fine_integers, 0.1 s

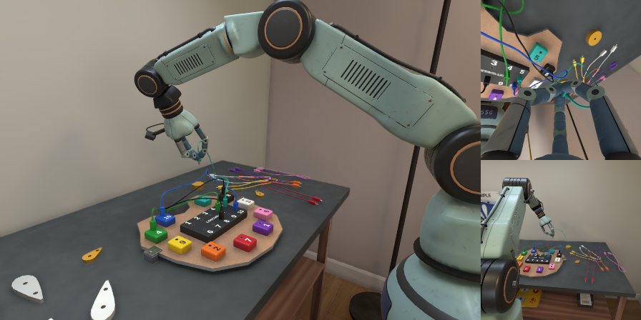R 585 -31 928, -10 -49 -87, 22 -86 46, 3, tips 0 -6 144, 10 3 145, -10 3 145. Base. Camera 34 569 1143, 53 -80 -27, -83 -56 3
58476,-3056,92840,26207,2563,-2093,276,0,-635,14408,1046,343,14456,-1026,332,14460,0,0,0

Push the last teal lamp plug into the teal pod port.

60468,-1826,90768,25494,861,-1414,1188,0,566,13623,-1746,-469,12556,1774,-472,12558,2,-2,0
